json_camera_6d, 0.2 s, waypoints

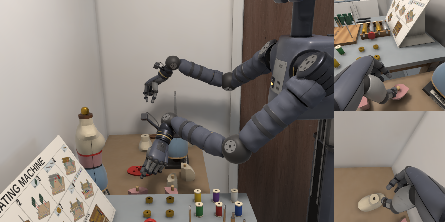R -86 -57 1640, -12 99 8, -81 -14 57, 10, tips 15 29 124, 15 65 126, 6 43 74, -10 40 66, -22 39 60. L -89 228 1184, -51 84 20, -9 -28 96, 14, tips 15 -26 124, 15 -67 125, 6 -43 75, -10 -40 66, -21 -39 59. Base. Camera 680, -3 -96 -29
{"right": {"position": [-0.086, -0.057, 1.640], "rotation": [-0.581, -0.001, -0.814, -0.805, -0.144, 0.575], "gripper": 0.010, "thumb": [0.015, 0.029, 0.124], "index": [0.015, 0.065, 0.126], "middle": [0.006, 0.043, 0.074], "ring": [-0.010, 0.040, 0.066], "little": [-0.022, 0.039, 0.060]}, "left": {"position": [-0.089, 0.228, 1.184], "rotation": [-0.858, -0.466, -0.218, -0.089, -0.282, 0.955], "gripper": 0.014, "thumb": [0.015, -0.026, 0.124], "index": [0.015, -0.067, 0.125], "middle": [0.006, -0.043, 0.075], "ring": [-0.010, -0.040, 0.066], "little": [-0.021, -0.039, 0.059]}, "base": [0.000, 0.000, 0.000]}

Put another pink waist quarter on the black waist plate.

{"right": {"position": [-0.086, -0.057, 1.639], "rotation": [-0.581, -0.001, -0.814, -0.806, -0.144, 0.575], "gripper": 0.010, "thumb": [0.015, 0.029, 0.124], "index": [0.015, 0.065, 0.126], "middle": [0.006, 0.043, 0.074], "ring": [-0.010, 0.040, 0.066], "little": [-0.021, 0.039, 0.060]}, "left": {"position": [-0.090, 0.232, 1.185], "rotation": [-0.852, -0.462, -0.245, -0.121, -0.282, 0.952], "gripper": 0.014, "thumb": [0.015, -0.026, 0.124], "index": [0.015, -0.067, 0.125], "middle": [0.006, -0.043, 0.075], "ring": [-0.010, -0.040, 0.066], "little": [-0.021, -0.040, 0.059]}, "base": [0.000, 0.000, 0.000]}
